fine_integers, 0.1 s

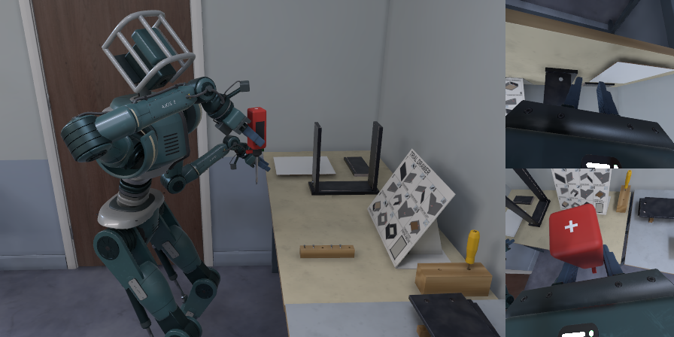R 428 -191 458, 58 42 -70, 58 -81 0, 42. L 332 530 98, 67 39 -63, -36 91 19, 28. Base. Camera 660 -1335 829, -19 91 -36, 98 20 -1
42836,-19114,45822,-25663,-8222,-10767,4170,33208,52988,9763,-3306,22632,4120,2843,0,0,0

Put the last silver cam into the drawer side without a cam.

42822,-19116,45905,-25651,-8219,-10789,3196,33216,52996,9752,-3308,22645,4125,2843,443,3461,286
